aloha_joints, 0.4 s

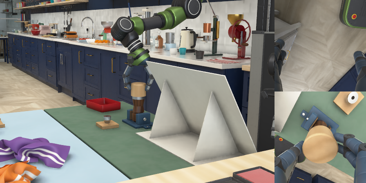R joints 17 30 51 33 -103 56, 590 -313 950, 1 -1 -100, 31 -95 1, 50, tips 0 -35 145, 12 32 146, -12 33 146. L joints 0 19 50 0 -109 0, 477 222 849, 0 0 -100, -100 0 0, 126, tips 0 75 145, 12 -74 147, -12 -74 147. Torso joints 830. Base. Camera 1748 592 1204, -77 -61 -18, -62 79 0
[0.001, 0.336, 0.870, -0.001, -1.904, -0.001, 1.00, 0.000, 0.075, 0.145, 0.012, -0.074, 0.147, -0.012, -0.074, 0.147, 0.291, 0.521, 0.892, 0.572, -1.806, 0.985, 0.40, 0.000, -0.035, 0.145, 0.012, 0.032, 0.146, -0.012, 0.033, 0.146, 0.830, 0.000, 0.000, 0.000]

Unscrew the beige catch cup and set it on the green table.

[0.000, 0.338, 0.868, 0.000, -1.904, 0.000, 1.00, 0.000, 0.075, 0.145, 0.012, -0.074, 0.147, -0.012, -0.074, 0.147, 0.183, 0.697, 0.587, 0.010, -1.979, 0.014, 0.28, 0.000, -0.012, 0.139, 0.012, 0.016, 0.143, -0.012, 0.016, 0.143, 0.830, 0.000, 0.000, 0.000]
